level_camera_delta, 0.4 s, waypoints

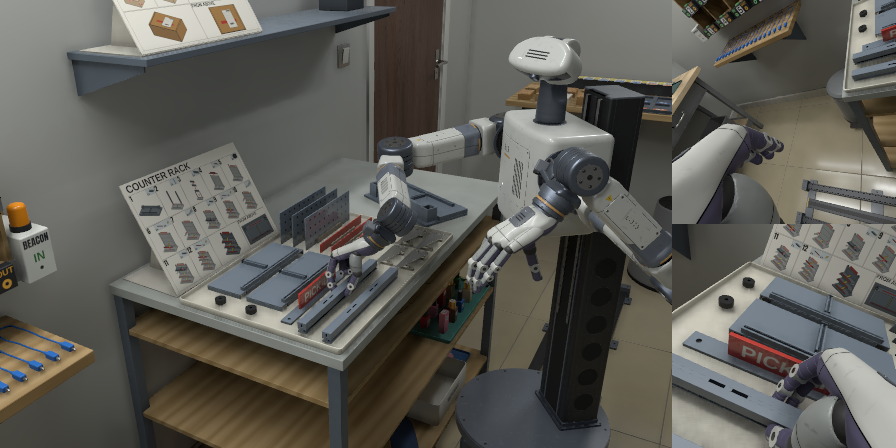R 0 760 1345, -17 94 -29, -86 0 50, 16, tips 15 31 124, 23 63 125, 5 62 125, -9 41 58, -21 41 52. L 287 545 998, 0 100 0, 99 0 14, 96, tips 15 12 123, 21 -106 124, 4 -106 125, -13 -107 122, -28 -104 102. Base. Camera 791, -1 40 92, 100 2 0

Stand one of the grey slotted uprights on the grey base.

R501466500500500500486t503529487i499486495m500486494r499503498l500502498 L501500500 B500500500
